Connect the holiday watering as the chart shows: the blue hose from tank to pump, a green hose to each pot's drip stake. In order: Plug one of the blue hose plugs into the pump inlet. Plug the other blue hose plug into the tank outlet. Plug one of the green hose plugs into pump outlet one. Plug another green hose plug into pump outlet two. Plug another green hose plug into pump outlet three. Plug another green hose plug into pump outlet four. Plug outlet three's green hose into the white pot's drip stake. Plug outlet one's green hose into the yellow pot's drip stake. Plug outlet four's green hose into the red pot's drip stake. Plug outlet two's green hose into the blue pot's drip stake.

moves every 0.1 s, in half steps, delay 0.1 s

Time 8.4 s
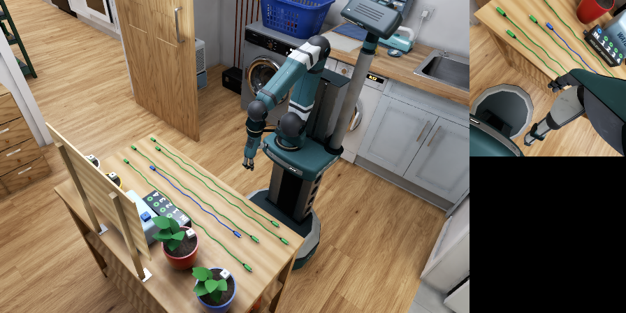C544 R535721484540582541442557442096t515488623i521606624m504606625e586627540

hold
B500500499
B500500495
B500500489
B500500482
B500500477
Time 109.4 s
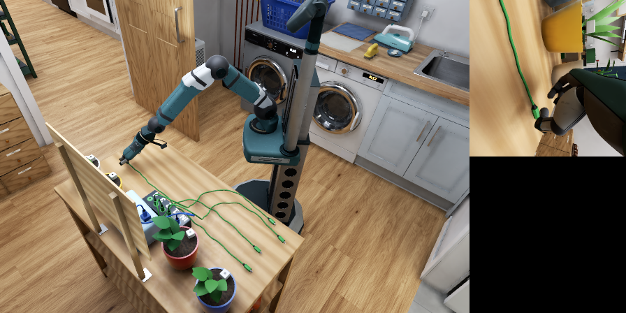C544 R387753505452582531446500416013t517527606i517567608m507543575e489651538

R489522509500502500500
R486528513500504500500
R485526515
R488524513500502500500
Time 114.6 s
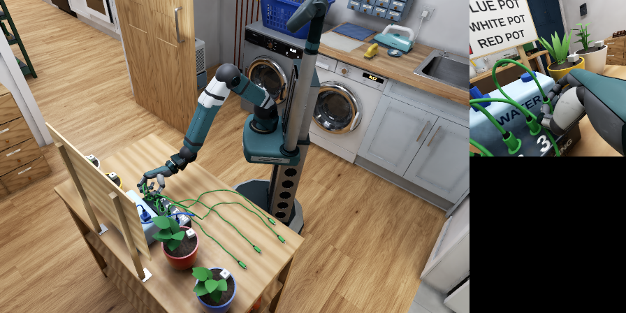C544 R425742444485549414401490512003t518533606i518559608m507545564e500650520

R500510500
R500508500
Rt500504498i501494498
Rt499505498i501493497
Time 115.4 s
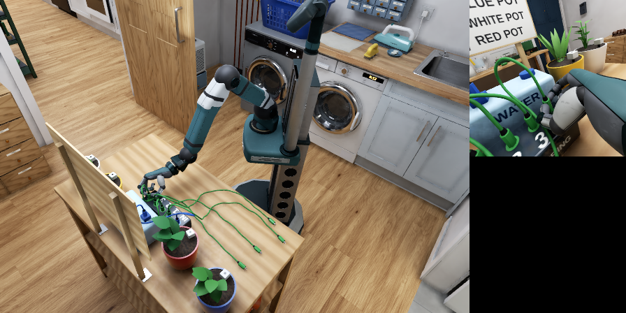C544 R425744444485549414401490512003t519533606i518558608m507545563e499651520

R500506500t501518490i504482489m500500501
Rt502522486i505479485
R500510500t502523486
R502512501i505478485
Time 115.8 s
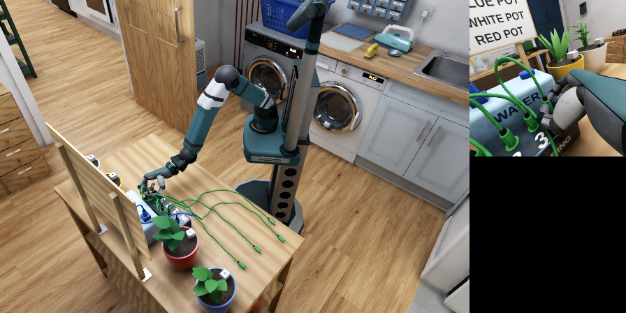C544 R425744444485549414401490512003t519533606i518558608m507545563e499651519

R502514501m500500499
R504516501
R504518501
R504520501
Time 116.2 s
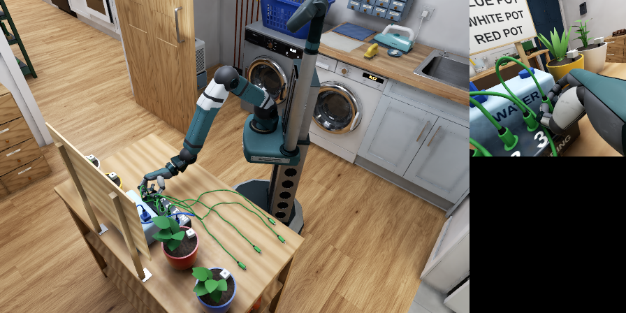C544 R425745444484549414401490512002t520534607i519558608m507545563e499652519

R506524502
R506526502
R504522501
R506522502
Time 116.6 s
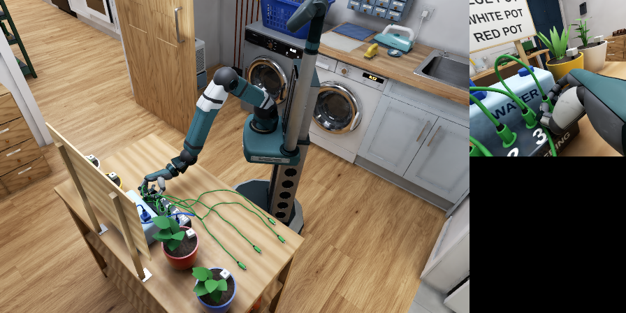C544 R425746444484548414401489512002t521535606i519558608m507545563e498653518

R506522502503500497500
hold
hold
R504508499501500498500
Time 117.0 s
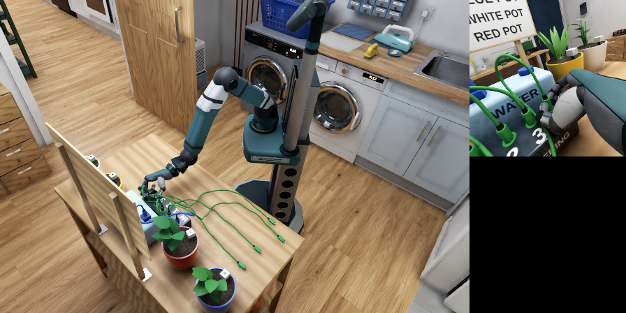C544 R425747444484549414401489512002t521535606i519558608m507545563e498653518

R502498501500500500500
R500496500
R500496500
hold
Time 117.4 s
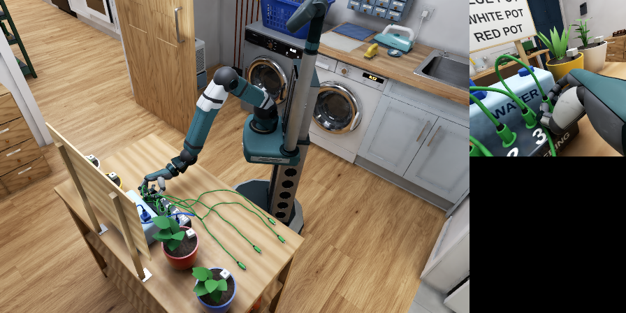C544 R425746444484549414401489512002t520535607i518558608m507545563e499653519

hold
R502500501t501520488i505479486m500500501
R502502501t499510494i502490493m500499505
R502504501t498497499i500504498m500499506
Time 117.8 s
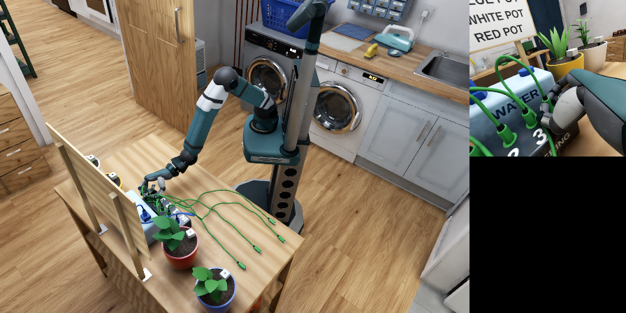C544 R425746444484549414401489512002t520535607i518558609m507545563e498653519

Rt497492501i499509499m500498508
Rt497490502i499510500m499500507
Rt497491502
Rt498493499i500502500
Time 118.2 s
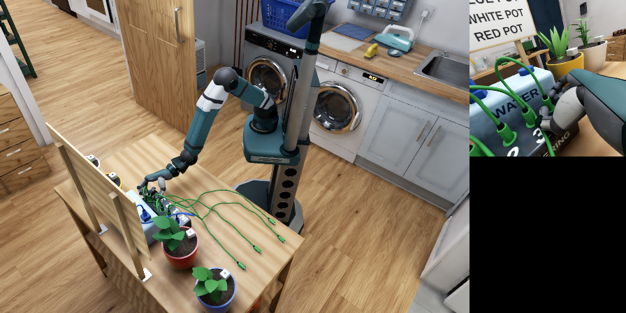C544 R425747444484549414401489512012t518528607i517567608m506543573e498653519

hold
Ri500499500
hold
Rt498499500
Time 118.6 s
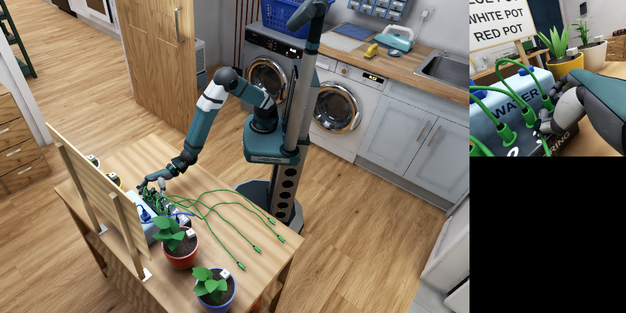C544 R425746444484549414401489512017t517524606i517568608m506544574e498653519

Rt498500501
hold
Rt499501501
R499498504
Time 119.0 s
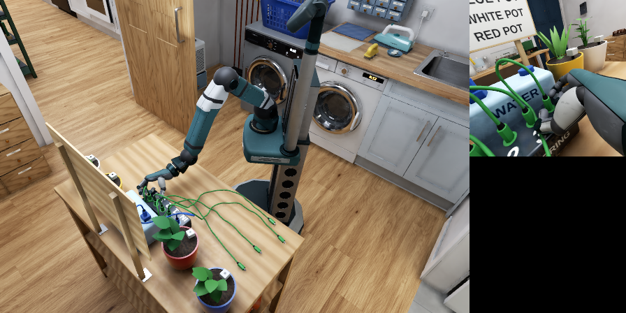C544 R426746444485549414401490512017t517524607i517568608m506544574e498653519

R504484524500502500500t500502499i500497499
R510468545502504501500t500501500i500499500
R531446553504502499500t500503499i500497499
R552432544504500499500t500501500i500500501
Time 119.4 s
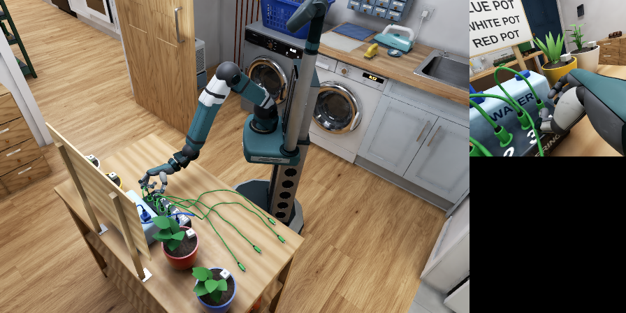C544 R427742450483550415401489514014t517526606i517567607m506544574e501649522

R571428520507494498500
R584430497509488496500
R592432485511484497500
R594436483511482499500
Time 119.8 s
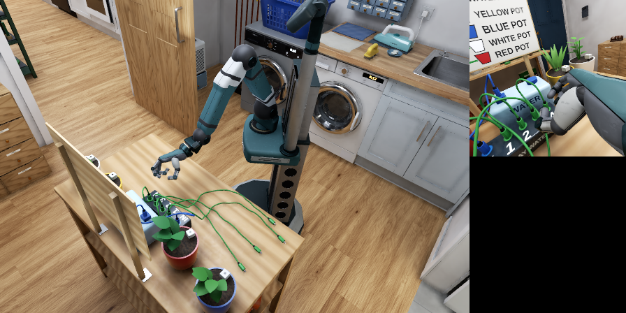C544 R440729454487554417401491509013t517527606i517567608m506544574e515636532

R599444481511480499500
R604452480511478497500
R608462479509478496500
R610470478509476498500
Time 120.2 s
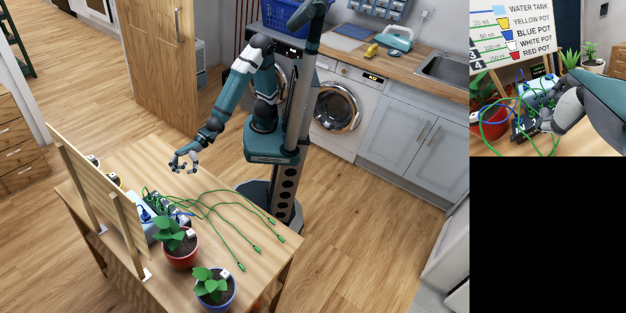C544 R461717452499560420401491495013t517527606i517567608m506544574e531629543

R613482476511474499500
R615490477511472499500
R615500475511472499500
R615512477511472499500
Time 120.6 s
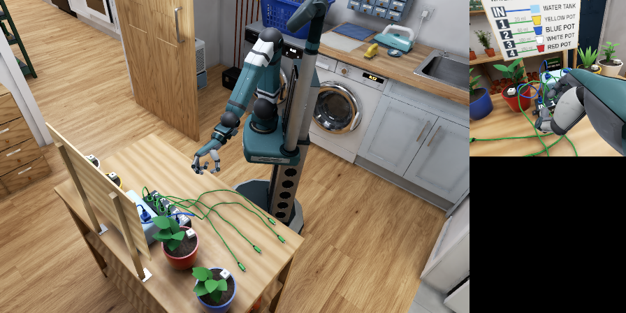C544 R487713448515566427404493474013t517527606i517567608m506544574e541626552

R613524476510470501500
R612534478510470501500
R609546477510472501500
R602556477508472500500
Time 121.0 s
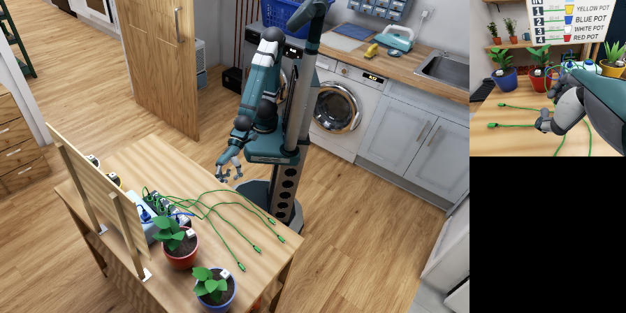C544 R509719444528572436411495455013t517527606i517567608m506544574e543626554

R597566480508474500500
R592574483510474501500
R590576482510474503500
R587576481508476502500
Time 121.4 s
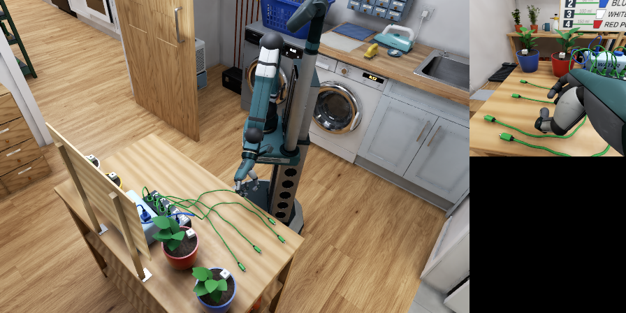C544 R526732441537576446419497441013t517527606i517567608m506544574e542627544

R574572482506480502500
R560568480506484502500
R541556481504488501500
R525542484502494501500
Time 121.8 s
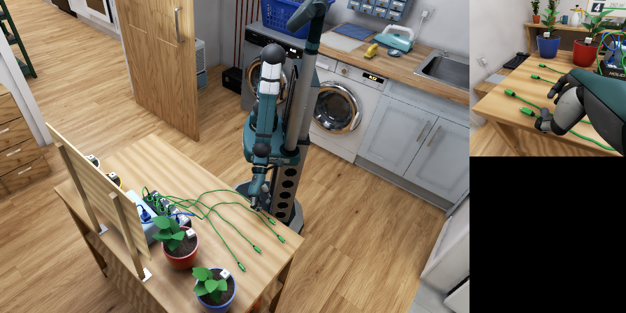C544 R541747438542579456429499430013t517527606i517567608m506544574e542632527

R512522493
R507508498500498500500
hold
hold
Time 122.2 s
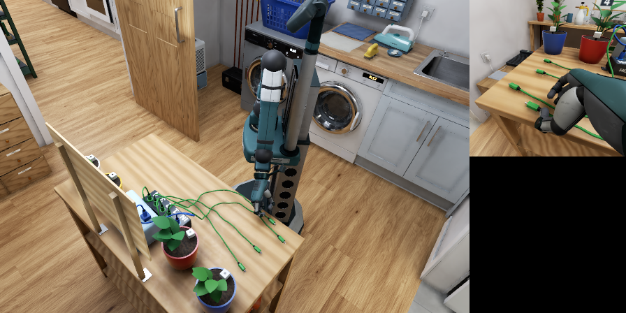C544 R544753436544580458431500427013t517527606i517567608m506544574e542635521

R506508493
R513518489500498500500
R516524486500496500500
R514522487500496500500
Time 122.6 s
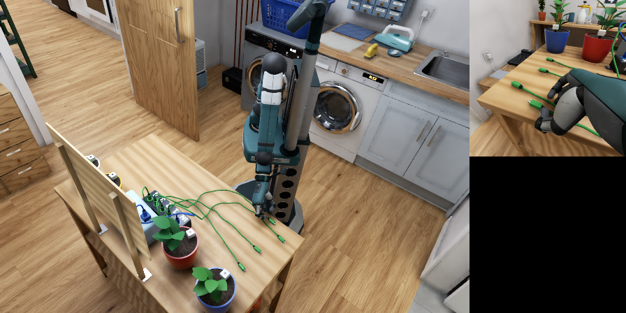C544 R546756434544580459432500426013t517527606i517567608m506544574e543636518

R513518489
R511516491500498500500
R509514492500498500500
R506514493t501505500i501494499
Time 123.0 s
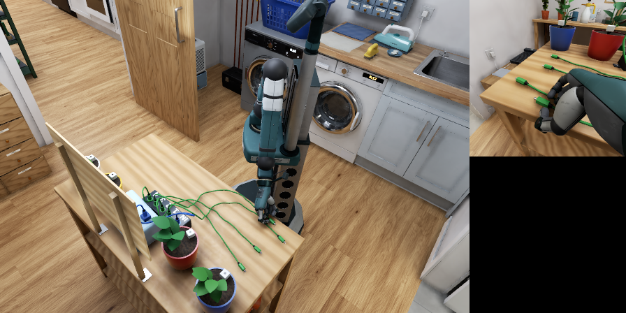C544 R549760432545580460434500425013t517527606i517567608m506544574e543639513

R504510495
R502508499
Rt500502500i500495500
hold
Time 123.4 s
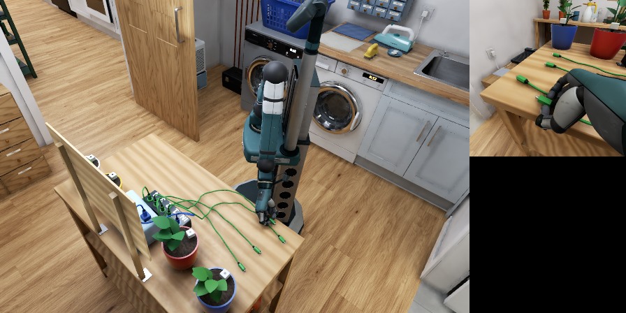C544 R549761431546580460434500425006t518531606i518562607m506543573e544641511

Rt500502500i500495500
Rt500503500i500500499
Rt500500499i500498499
R499500502t501504498i501494498m500500498
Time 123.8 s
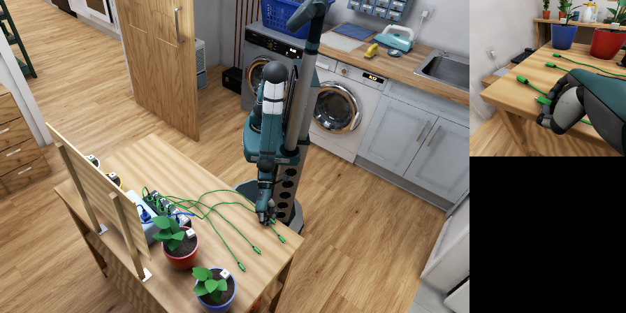C544 R549761431545580460434500425004t518533607i518561608m506543573e544641511

R496476505501498504500t501507496i502491496m501500497
R490448507500494508500i502491496
R471422513498494514500t500508497m500500497
R451414517499496518500i501492496m500500497
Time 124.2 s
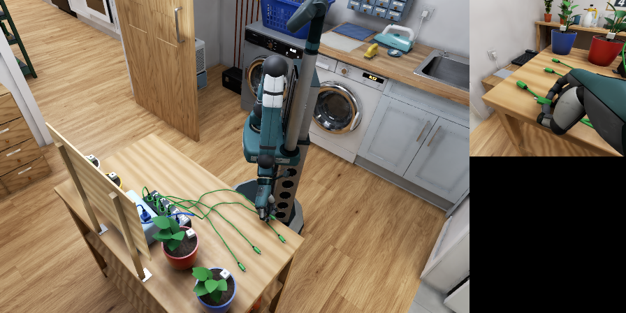C544 R547754432543582461436497423002t518534605i519558607m507543571e543638516

R438414520500498521500m500500497
R430418519502498521500m500500497
R426422520502500523500
R423422522502500523500t502507496m500500497
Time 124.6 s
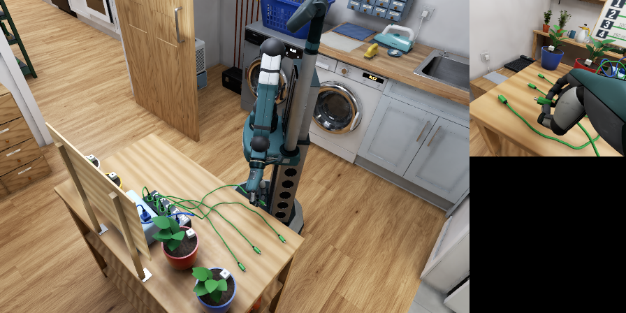C544 R536739436532587462438489422002t517534606i519558608m507544567e542629535

R423422522504500524500
R423422522504500522500
R421426521504502522500m500501498
R417428522506502523500
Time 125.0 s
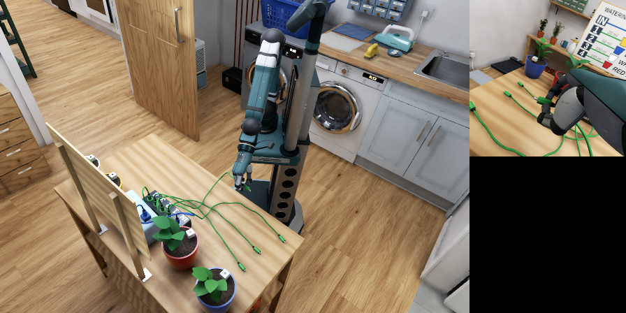C544 R517720441516592464441479422002t518534606i519558608m506544564e543626550

R412432523507502525500
R410438524507502525500
R407446525507502525500
R403452526510504524500
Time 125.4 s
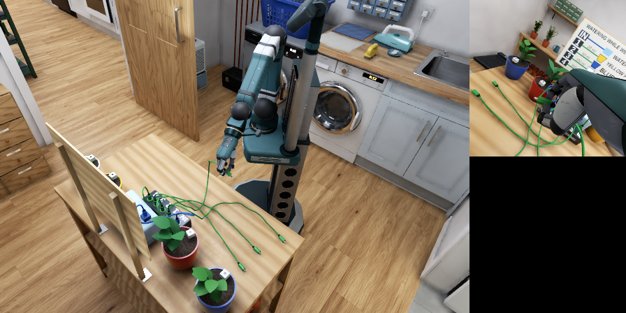C544 R499706446499595468445473421002t518534606i519558608m506545563e545626558

R399460527510504524500
R396466528510504524500
R394472528512504522500
R392480529512504522500
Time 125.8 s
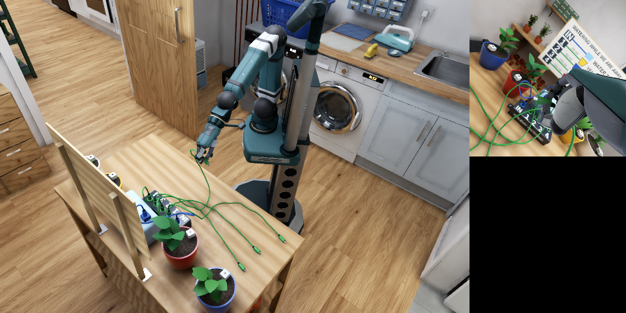C544 R478698451483595475448470420002t518534606i519558608m506545563e545626559

R392488529512504522500
R391494531515504521500
R389498531515504521500
R390502529515502521500
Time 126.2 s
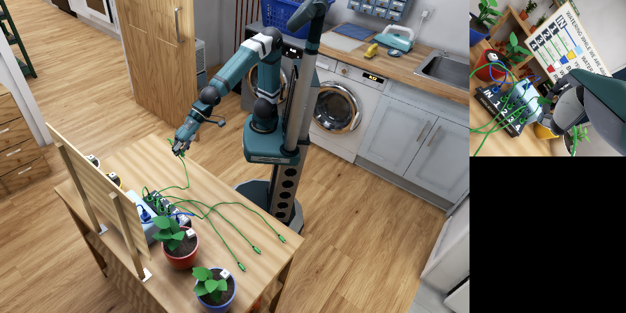C544 R455695457468594485450470418002t518534606i519558608m506545563e541626553

R390506529515502519500
R389508531515502519500
R391512531515500519500
R392514529517500520500
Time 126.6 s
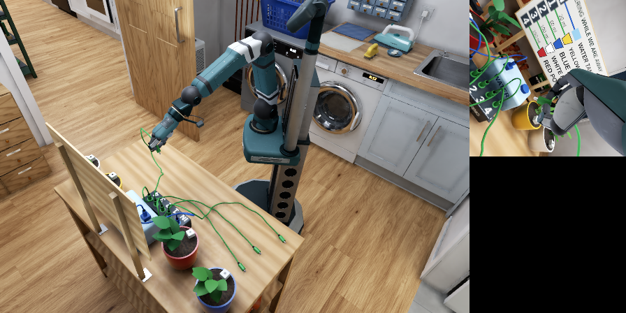C544 R432696464456590496453473416002t518534606i519558608m506545563e532628547

R392516529518498518500
R392518529518498518500
R392522529518498518500
R394524530518498518500
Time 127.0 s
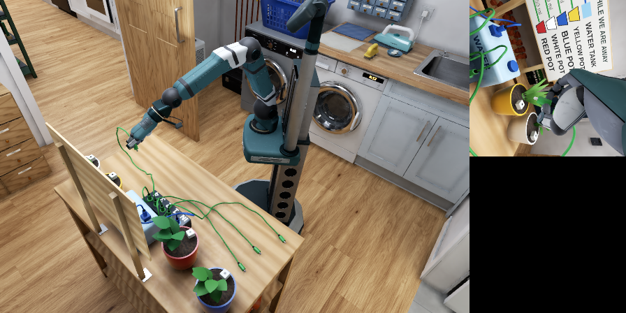C544 R409699470445583507457480412002t518534606i519558608m506545563e520632541

R394528528518498516500
R396532528518496516500
R397534527520496516500
R397536527521496514500
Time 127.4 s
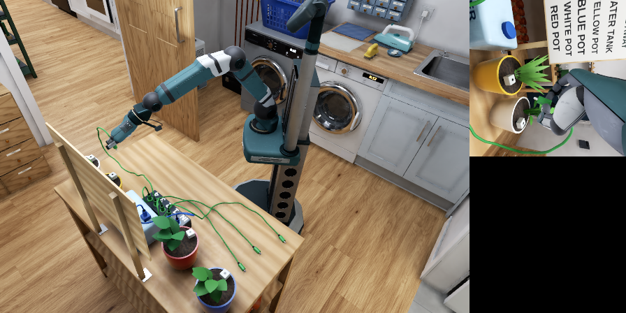C544 R390703475437576516460487409002t518534606i519558608m506545563e505640536

R397536527521494514500
R401538526521494514500t500507497i501491495
R416544524517494513500
R434550519513496512500
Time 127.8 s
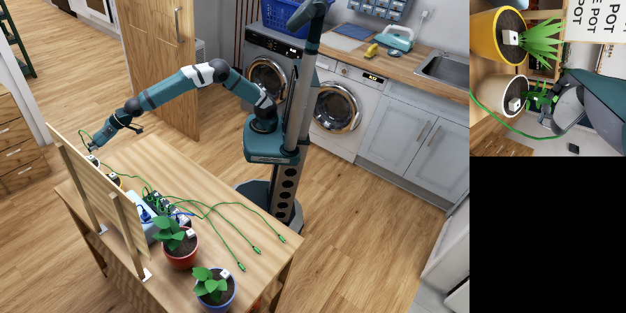C544 R366711482429566526465499406002t517534606i518558607m506545563e490652533

R455548512512496510500
R473542507509496507500
R489524503
hold
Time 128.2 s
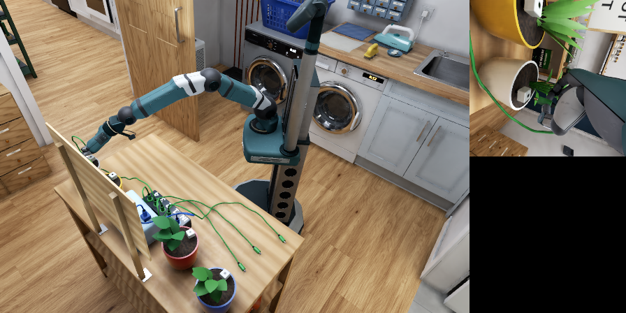C544 R357720484425560528468504405002t517534606i518558607m506545563e482661532

hold
hold
hold
R501506498499500502500
R501514498499500504500
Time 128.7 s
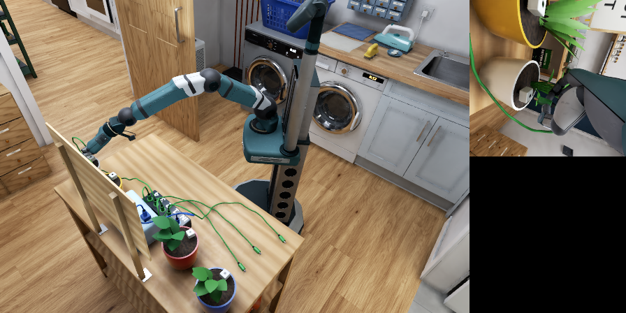C544 R357721484425559528468504405002t517534606i518558607m506545563e482662531

R501514498
R498512499
R498508501502500501500
R499508502
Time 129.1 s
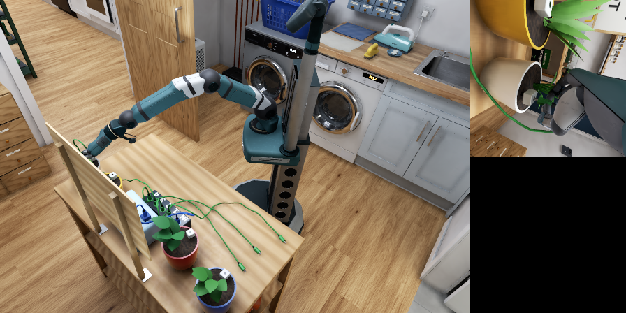C544 R357723484423558528468503405002t517534606i518558607m506545563e481662531

hold
hold
hold
R502506501495502503500t502512494i503486492m500500501
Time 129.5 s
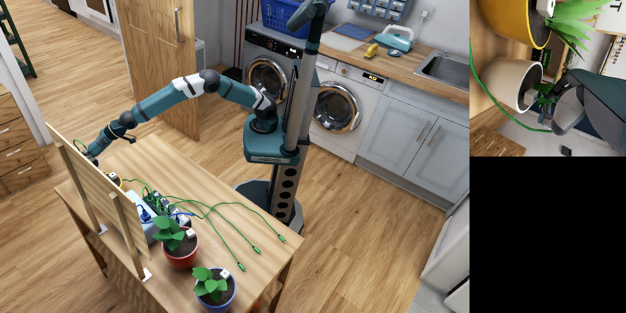C544 R357724484423558528468503405002t517534606i518558607m506545563e481663531

R504506501491504504500t503520488i505480486
R501508502491504504500
R499510502493504504500t504521487i505479485m500500499
R501514502491504504500
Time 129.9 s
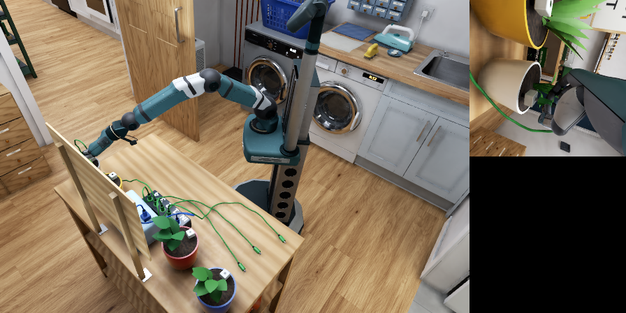C544 R357724484423557526466497406002t516534606i518558607m506545564e482662531

R501516502491504504500
R500520500491504504500
R500522500491504504500
R500524500
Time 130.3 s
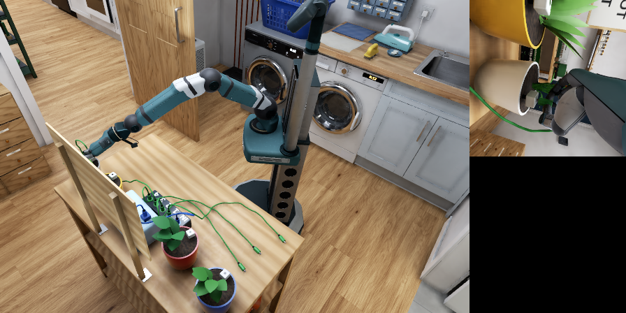C544 R357724484421557524464489407001t515535605i518558607m506544563e482662532

R499526502
R498528501
R498524501
hold
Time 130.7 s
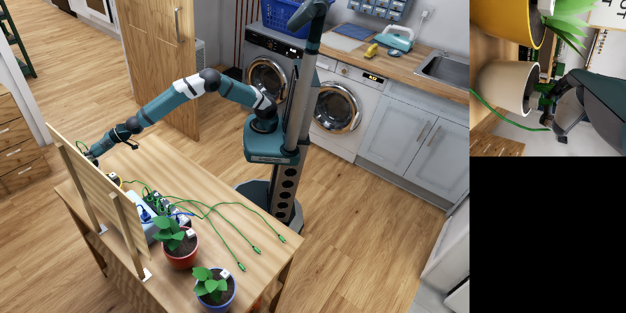C544 R357726484421556523463486408001t514535605i518558608m506544563e482662532

hold
R500510500
R500498500500500500500
R500496500
hold
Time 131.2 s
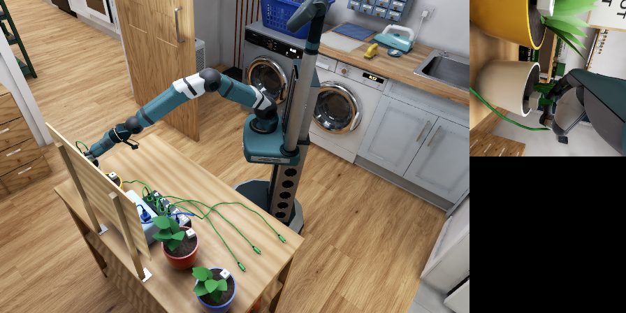C544 R357726484421556524463487408001t514535606i518558608m506544563e482662532

hold
hold
hold
R500502500t502512494i502488494
Rt499500500i500499500
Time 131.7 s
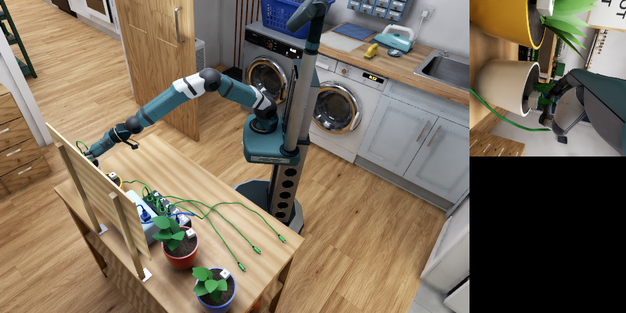C544 R357726484421556524463487408001t515535606i518558608m506544563e482661532

R500504500t500498500i500502500
Rt500495500i499504500
Rt501491501i499509499m500499503
Rt502491502i499509500m500499506
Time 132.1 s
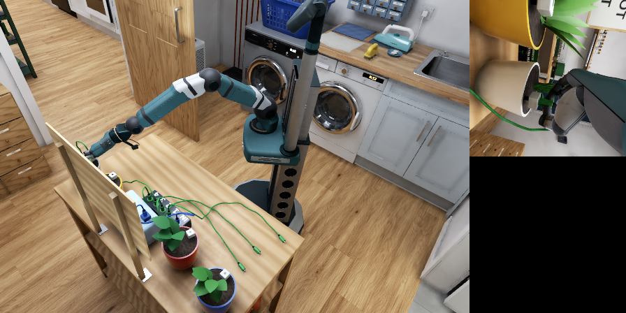C544 R357726484420556523463486408004t514533606i518560608m506544563e482662532

Rt502496500i499505500
Rt502500499i500501500m500500506
Rm500500506
hold
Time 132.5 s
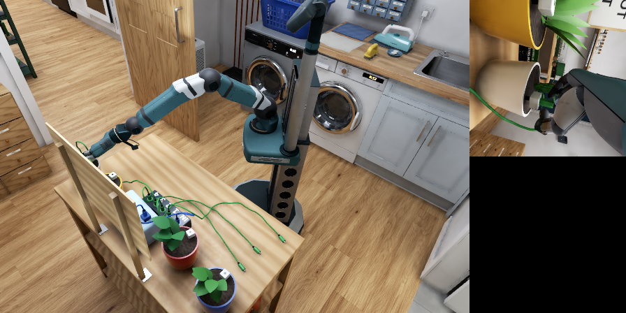C544 R357726484421556523463486408015t516525607i517568608m506543569e482662532

R504496499m500500503
R520482495497500497500t500503499i500497499m500500501
R543466489495500496500t501505499i501495498m500500497
R566452481491498493500t501507498i501493497
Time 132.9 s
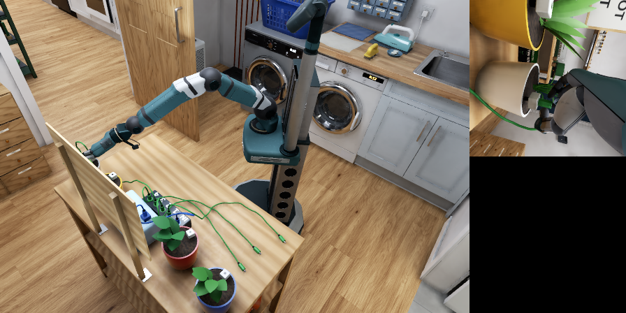C544 R359725484421557523463486408014t517527606i517567607m506543574e483660532

R582448476486498490500t500499501i500502501m500500501
R591452472483500487500i499504502m500500502
R596458469482500484500
R598462470480500484500m500500501
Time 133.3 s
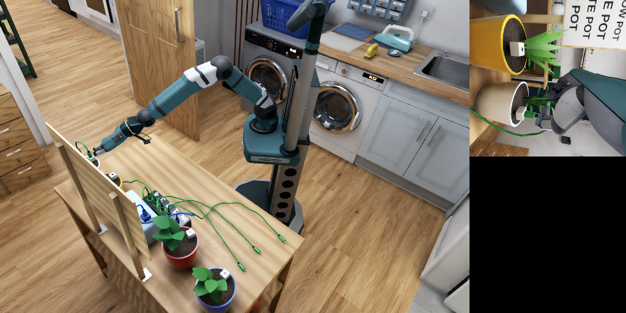C544 R373716480424562518463481409008t518530605i518564606m507543572e495647534

R599462468480500484500t500499500
R599464468480500482500
R599466466481500480500
R599470466483498480500
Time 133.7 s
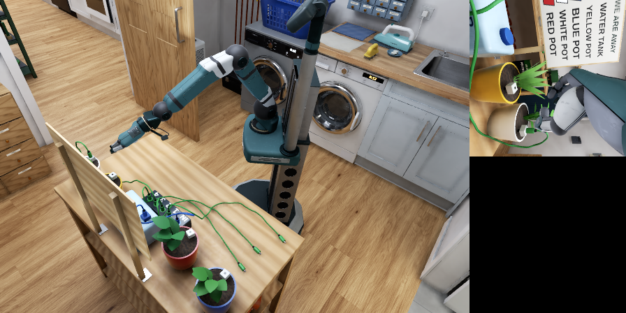C544 R397707472432573506460471413013t517527606i517567608m506543574e509637537

R601472467483498480500
R601476467483498480500
R604480465483498480500
R604484465483498479500
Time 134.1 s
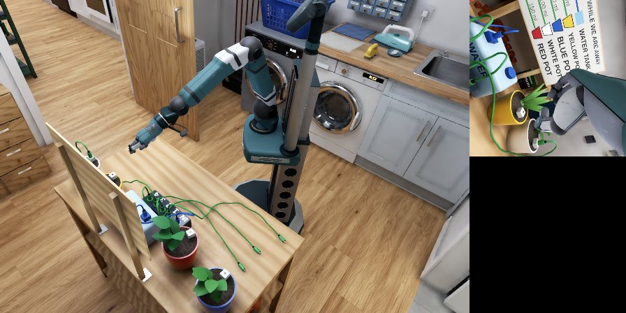C544 R418701465442582496457465417013t517527606i517567608m506543574e522631542

R604486465483496479500
R604488463485496479500
R604492463486496477500
R606494464486494477500
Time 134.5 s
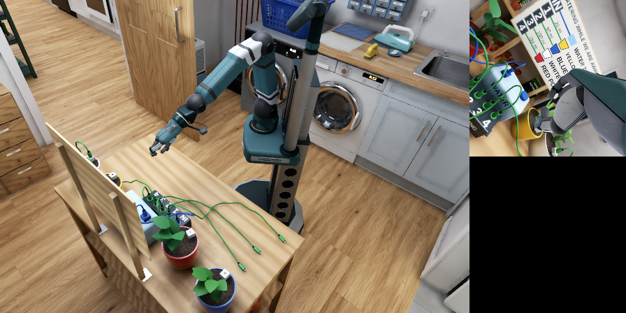C544 R440699458455588484454462420013t517527606i517567608m506543574e533628547

R606496464488494478500
R607500462488494478500
R605504461488494476500
R605510461490494476500
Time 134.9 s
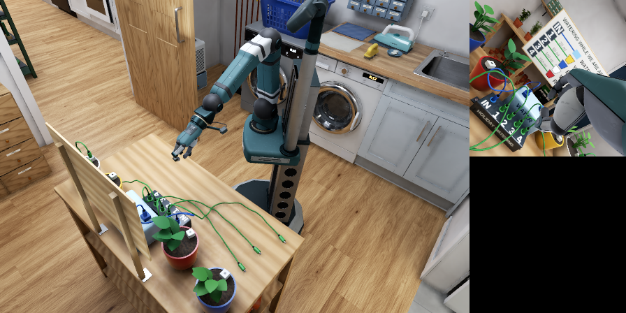C544 R462698450469592474451461422013t517527606i517567608m506543574e540626552

R605514461490494476500
R604520463491494474500
R604526463493494475500
R604534463493494475500
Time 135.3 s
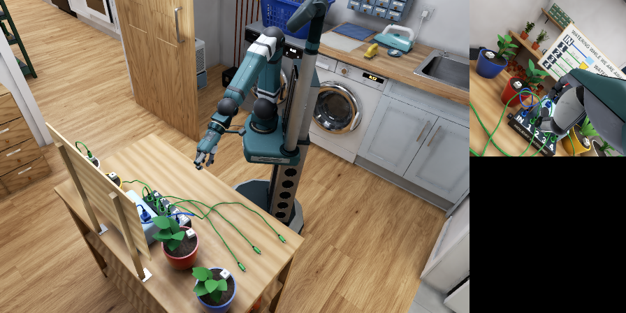C544 R484701443486593466447464423013t517527606i517567608m506543574e543626555

R602540465495494476500
R597548465495494474500
R595552465495496474500
R593558466497496474500
